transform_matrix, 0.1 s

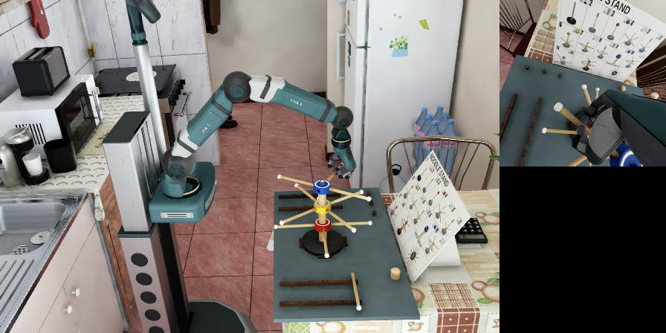R 591 97 248, -53 29 -80, 70 -38 -60, 0, tips 18 37 105, 19 54 108, 7 45 63. Base. Camera 531 -1475 1192, -13 86 -50, 99 11 -8
matrix: 0.476 0.703 -0.528 0.591 0.880 -0.380 0.286 0.097 0.000 -0.601 -0.799 0.248; gripper: 0.000; thumb: 0.018 0.037 0.105; index: 0.019 0.054 0.108; middle: 0.007 0.045 0.063
base: 0.000 0.000 0.000

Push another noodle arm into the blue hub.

matrix: 0.465 0.709 -0.530 0.589 0.885 -0.372 0.280 0.097 0.002 -0.599 -0.801 0.249; thumb: 0.020 0.056 0.094; index: 0.024 0.033 0.090
